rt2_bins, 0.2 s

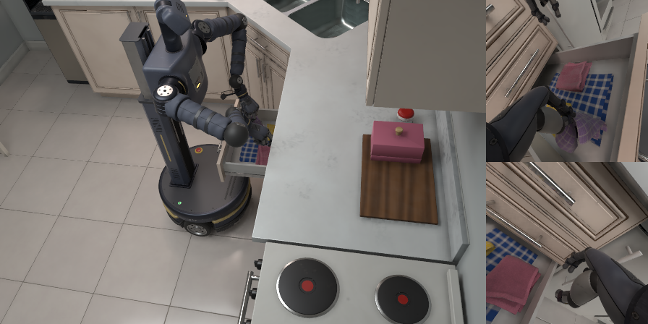R 405 -71 692, 7 0 -100, 100 1 7, 44, tips 15 17 125, 24 76 126, 6 76 125, -10 40 66, -22 40 59. L 275 182 575, 0 0 -100, -77 64 0, 0, tips 14 -42 124, 24 -49 125, 6 -50 125, -10 -43 56, -22 -41 51. Base. Camera 765 -1379 2196, -22 60 -77, 97 21 -11

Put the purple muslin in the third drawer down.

0 128 128 128 128 128 128 139 128 128 128 128 128 128 128 128 128 128 128 128 128 128 128 129 119 123 128 128 128 254 128 128 128 128 128 128 128 128 128 128 128 128 128 128 128 128 128 128
